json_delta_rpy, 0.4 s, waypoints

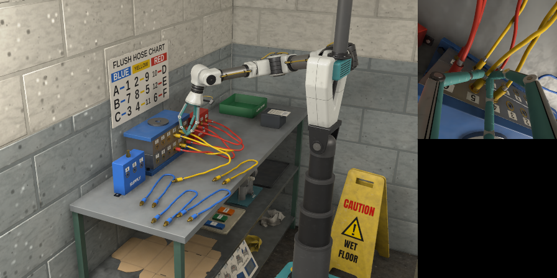R 674 -11 124, 15 19 -97, -26 96 15, 4, tips 0 -12 198, 5 6 198, -1 6 195. Base. Camera -649 1847 1027, 50 -78 -38, -84 -54 1

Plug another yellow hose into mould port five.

{"arm": {"position": {"x": -1.0, "y": -0.2, "z": -0.4}, "rotation": {"roll": 0.2, "pitch": -1.0, "yaw": 0.1}, "grip": 0.03, "thumb": {"thumb_x": 0.0, "thumb_y": -14.1, "thumb_z": 1.0}, "index": {"index_x": 14.0, "index_y": 5.9, "index_z": 0.0}, "middle": {"middle_x": -20.1, "middle_y": 5.9, "middle_z": 3.0}}, "base": {"forward": 0.1, "left": 0.1, "turn_left": 0.0}}
